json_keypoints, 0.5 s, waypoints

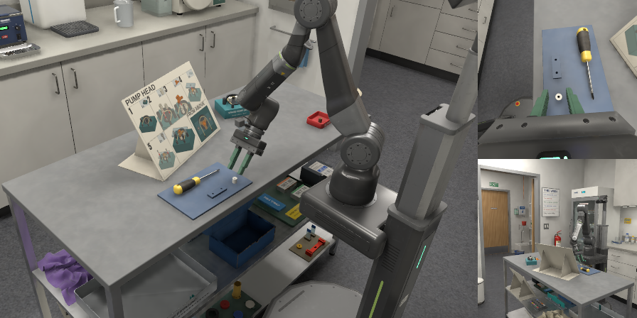R 370 228 66, -5 57 -82, 100 8 0, 34. Base. Camera -496 1096 901, 59 -60 -54, -68 -73 6
{"arm": {"points": [376.1, 159.5, 164.0, 342.9, 225.7, 65.8, 397.1, 230.3, 65.6]}, "base": [0.0, 0.0, 0.000]}

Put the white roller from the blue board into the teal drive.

{"arm": {"points": [376.5, 162.6, 129.3, 343.3, 228.8, 31.0, 397.5, 233.4, 30.9]}, "base": [0.1, 0.0, 0.000]}
